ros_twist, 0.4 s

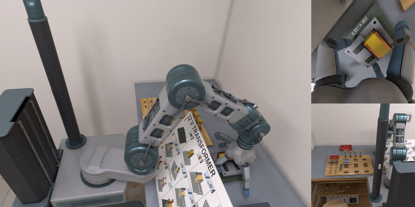R 582 -56 64, 0 8 -100, 100 4 0, 92, tips 0 -55 158, 110 0 149, 0 57 157, -109 0 149. Base. Camera 186 -508 764, 13 79 -60, 99 -15 2

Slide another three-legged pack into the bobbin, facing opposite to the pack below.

twist: {linear: {x: 0.000, y: 0.027, z: 0.000}, angular: {x: 0.00, y: 0.00, z: 0.00}}
gripper: {position: 0.077}
thumb: {thumb_x: 0.000, thumb_y: 0.000, thumb_z: 0.000}
index: {index_x: 0.000, index_y: 0.000, index_z: 0.000}
middle: {middle_x: 0.000, middle_y: 0.000, middle_z: 0.000}
ring: {ring_x: 0.000, ring_y: 0.000, ring_z: 0.000}
cmd_vel: {linear: {x: 0.000, y: 0.000}, angular: {z: 0.000}}
